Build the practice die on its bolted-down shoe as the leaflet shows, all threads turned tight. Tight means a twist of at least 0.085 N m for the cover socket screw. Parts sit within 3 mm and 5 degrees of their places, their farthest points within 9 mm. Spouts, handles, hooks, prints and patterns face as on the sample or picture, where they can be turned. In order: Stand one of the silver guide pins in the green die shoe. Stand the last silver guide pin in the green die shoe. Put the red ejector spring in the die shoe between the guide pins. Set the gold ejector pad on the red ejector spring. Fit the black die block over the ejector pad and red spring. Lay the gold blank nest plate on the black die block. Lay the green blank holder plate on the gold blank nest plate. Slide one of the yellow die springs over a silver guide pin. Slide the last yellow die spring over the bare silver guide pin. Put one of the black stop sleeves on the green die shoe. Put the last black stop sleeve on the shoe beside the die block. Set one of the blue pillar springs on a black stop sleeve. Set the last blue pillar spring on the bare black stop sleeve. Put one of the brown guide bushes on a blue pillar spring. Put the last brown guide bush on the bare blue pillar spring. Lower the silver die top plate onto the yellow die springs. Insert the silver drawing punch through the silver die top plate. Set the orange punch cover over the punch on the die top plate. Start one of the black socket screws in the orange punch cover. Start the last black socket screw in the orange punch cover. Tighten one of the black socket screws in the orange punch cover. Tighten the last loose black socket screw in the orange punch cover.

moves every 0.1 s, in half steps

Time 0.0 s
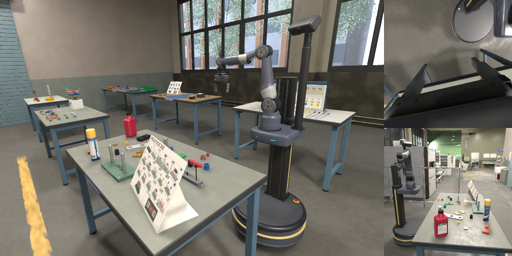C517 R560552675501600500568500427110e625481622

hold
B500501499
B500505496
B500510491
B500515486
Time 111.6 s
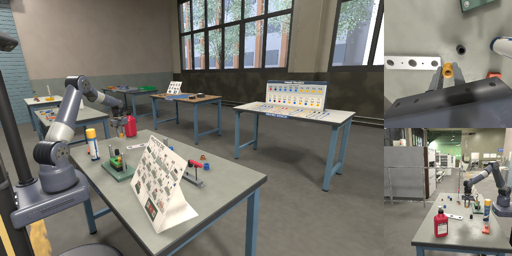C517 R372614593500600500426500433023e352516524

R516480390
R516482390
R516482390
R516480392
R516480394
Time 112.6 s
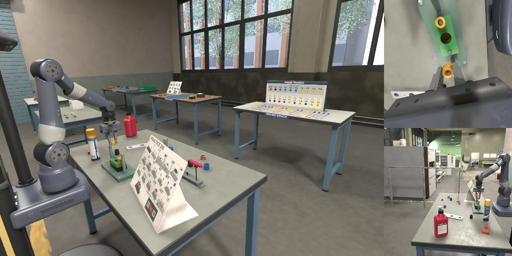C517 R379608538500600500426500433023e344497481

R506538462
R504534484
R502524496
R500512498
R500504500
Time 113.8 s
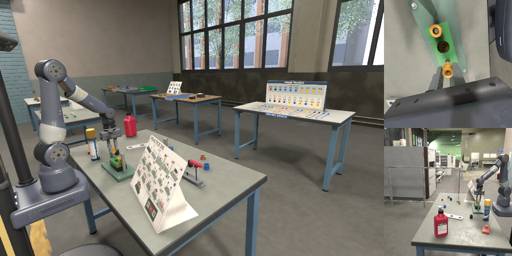C517 R380617534500600500426500433023e347498484

R502528500
R500522500
R500524498
R500530498
R500524498
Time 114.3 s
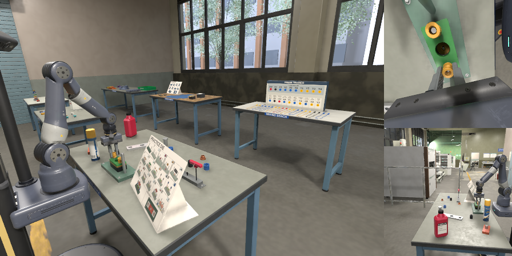C517 R380625534500600500426500433023e350500489

R500514500
R500506500
R500502498
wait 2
R500500498
R500500498500500500510
hold
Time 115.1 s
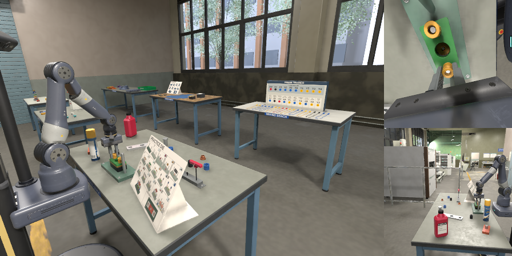C517 R380626534500600500426500433026e351500491

hold
hold
R500494498
R500476498
R500454500
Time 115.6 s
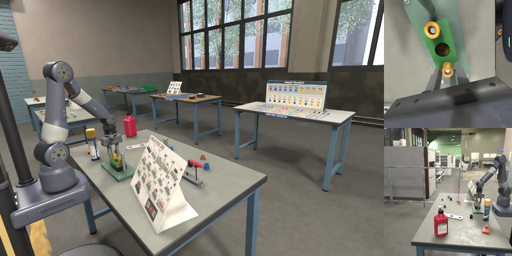C517 R380624534500600500426500433033e350499489

R498430506498500498500
R496416516496502498500
R488426540490506494500
R480450564484510490510
R474482580482512488500
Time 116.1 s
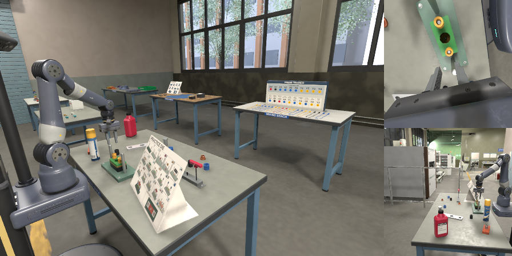C517 R377606543505600493423499437033e345498485

R472508586480512486500
R472524586480512486500
R472530588480514486500
R474528584482512486500
R472530586482512486500
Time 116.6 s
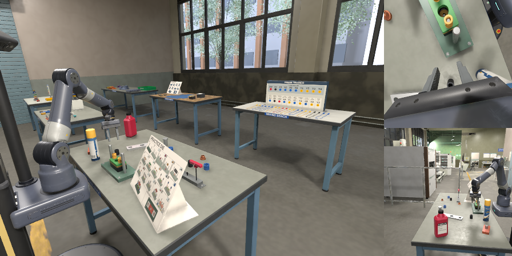C517 R370611567516595473416499446043e346508513

R472534584482512488500
R474540576482512488500
R480548556486508490500
R488554536492504494500
R496544516498502498500
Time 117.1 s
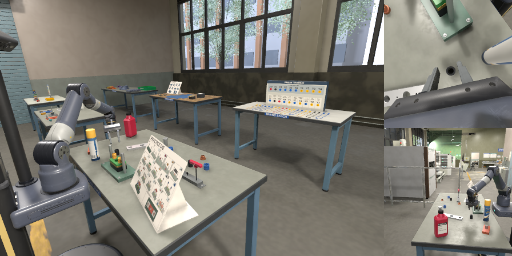C517 R364623585522588457411500454043e344528537

R498532504
R500518500
R500510500
hold
hold
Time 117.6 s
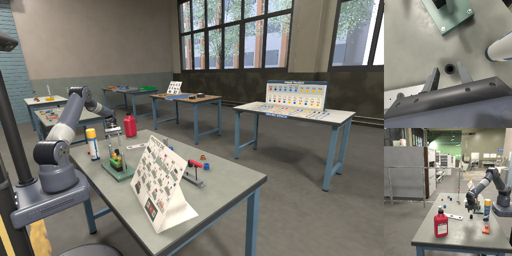C517 R364629586522588457411500454043e344531540

hold
R500518496
R500538496498500500500
R500548496
R500544498
R500532496
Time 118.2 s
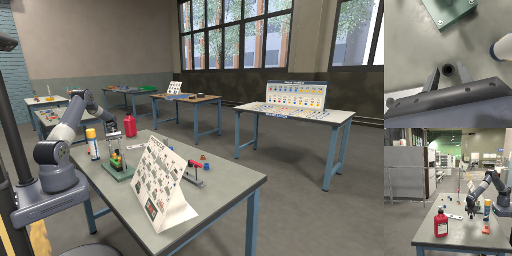C517 R364638586522587456411500455043e344536543

R502514498
R502504498
R500500498
hold
R500498498502500500477
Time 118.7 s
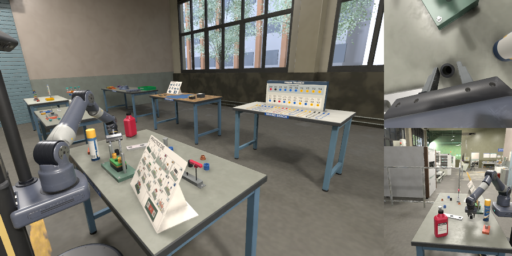C517 R364640586522587457411500454043e344537544

hold
hold
hold
hold
hold
R500494498
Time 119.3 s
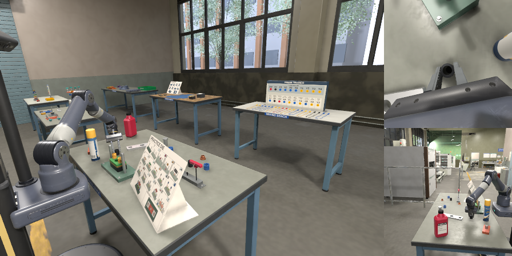C517 R364640586522588457411500455029e344536544

R500476498
R500454498
R500436496
R502424490
R506422466
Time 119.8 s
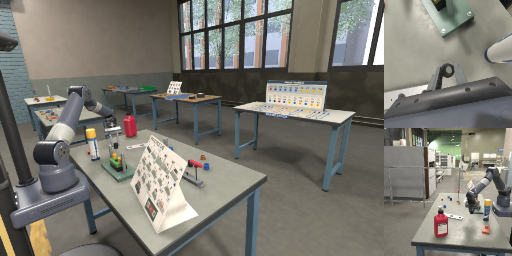C517 R364626584522588457411500454029e344530539

R512428438
R516434422
R518440416
R516442416
R516442414
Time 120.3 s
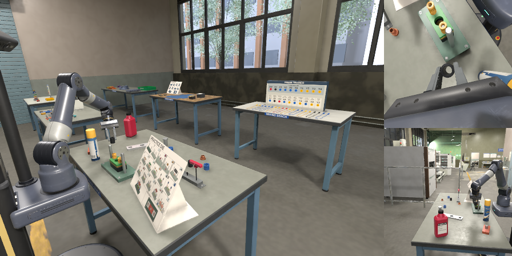C517 R368609563522588458411500454029e344512520

R518442414
R516446418
R514452426
R514464438
R510490460
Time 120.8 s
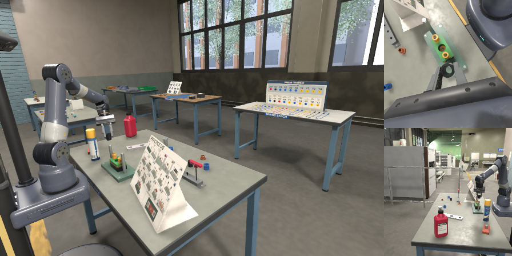C517 R372597544522588457411500454029e343502499

R504510476
R502514490
R502508496
hold
R500500500
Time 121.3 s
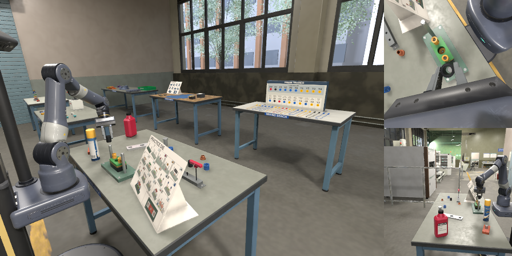C517 R372600542522588457411500455029e344501498

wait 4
R500500498
hold
hold
hold
R502514498
R502526498498500502500
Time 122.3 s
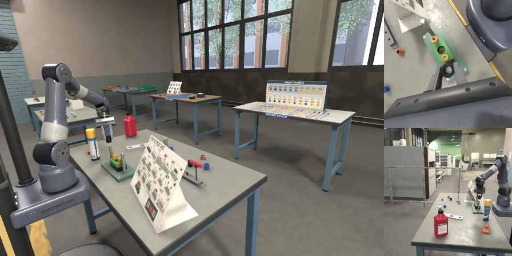C517 R372601542522588457411500454029e344502499

R502526498
R500518500
R500524498
R500532498
R500546498
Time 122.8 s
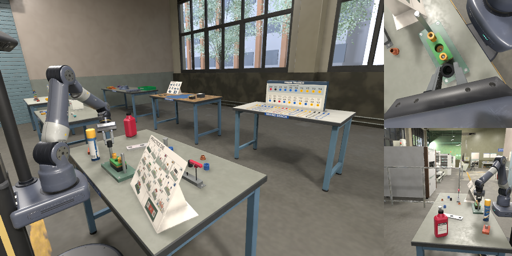C517 R372609542521587456411499454029e345504504

R500556498
R500560500
R500560500
R500560498
R500558498
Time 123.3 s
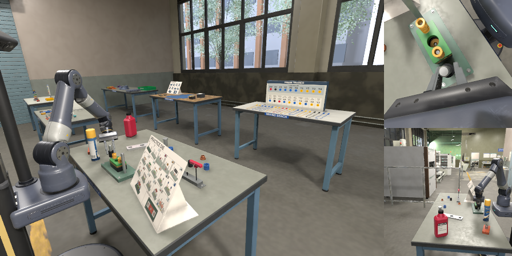C517 R372626542521587456411499454029e347509514

R500550498
R500542498
R500526498
R500514498
hold
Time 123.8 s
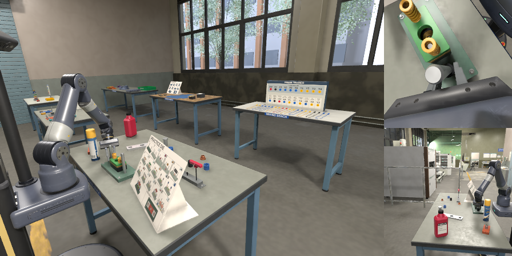C517 R372635542521587456411499454029e349514521

hold
R500500498
R500500498500500500510
R500500498500500500509
hold
hold
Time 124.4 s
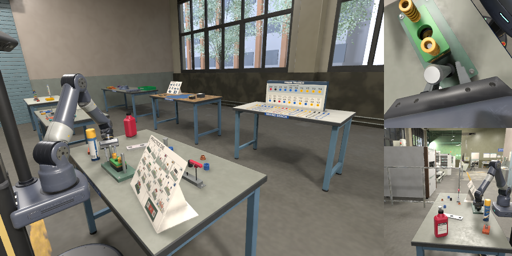C517 R372635542522587456411499454038e349514521

R500494498
R500474498
R500450498
R502432498
R502422498
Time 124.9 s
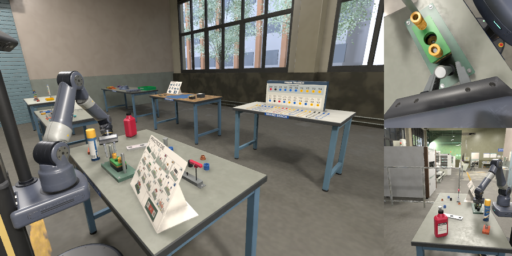C517 R372626542521587456411499454038e347509515

R502418498
R504418498
R518424496
R540438496500498500500
R572472492500496500500
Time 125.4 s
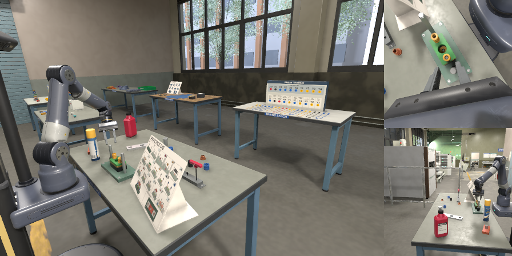C517 R376606542522588457411499454038e346503502

R594506490500494500506
R606522490500494500500
R608524490500494498500
R608524488500492498500
R608524488500492500500
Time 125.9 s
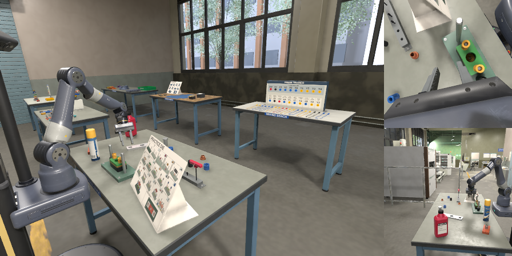C517 R404610539524588458414499449044e357506505

R608524490500492500500
R608524490500494498500
R608522490500494498500
R606522490500492498500
R606524490500492498500
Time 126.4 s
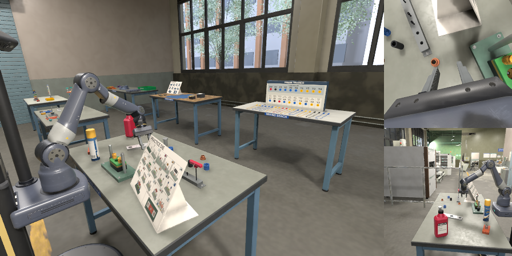C517 R433616536526588459417498444044e372514509

R606524490502492498500
R608524488502492500500
R606522490500494500500
R606522490500494498500
R606522490500492498500
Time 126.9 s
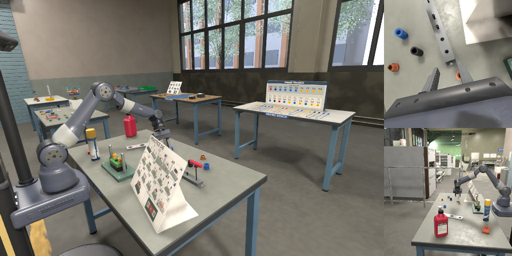C517 R462622534528588461421498439044e389526511

R604522490500492498500
R604522490502492498500
R596522492502494500500
R580518492500494500500
R560512494
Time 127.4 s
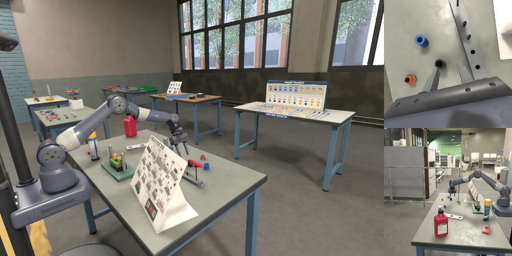C517 R488628531530588463425498434044e404543511

R540506496
R522504498502498498500
R512502500
R504500500
hold
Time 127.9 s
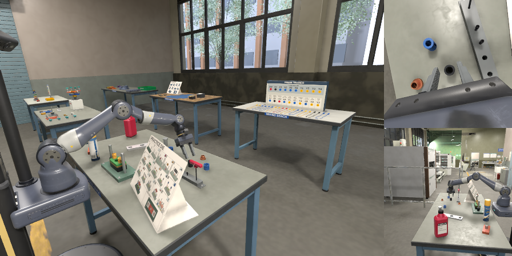C517 R495630531531588464426499433044e408548511

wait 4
R498498500
hold
hold
R498498498
hold
R498500498
R498516500
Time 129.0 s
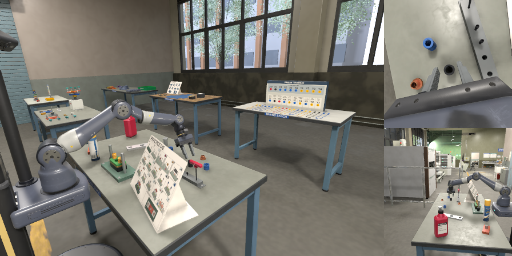C517 R494630531531588464426499433044e408548511

R498536502
R500546500
R500540500
R498528498500500498500
R498514498
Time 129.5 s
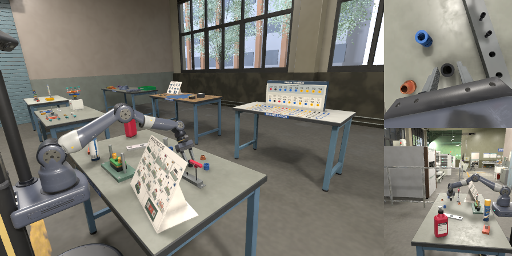C517 R494640531532588464426499433044e409553513

hold
hold
R498500500500500500477
hold
hold
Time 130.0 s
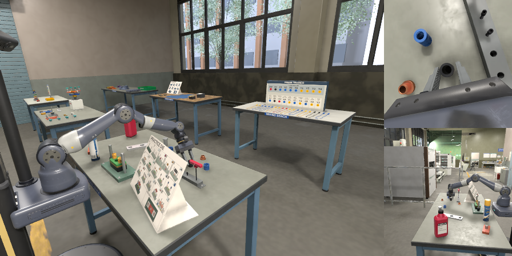C517 R494641531532588464426499433034e409553513

R500498498
hold
hold
R498494498
R498472498
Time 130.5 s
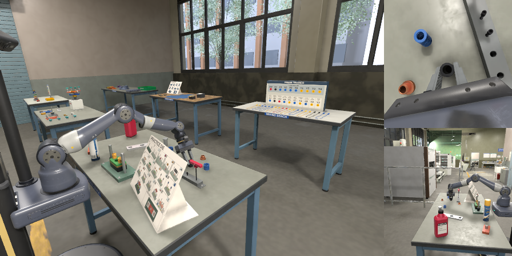C517 R494640531532588464426499433029e409553513

R498446498
R492426498
R480420494
R448428488
R414450478
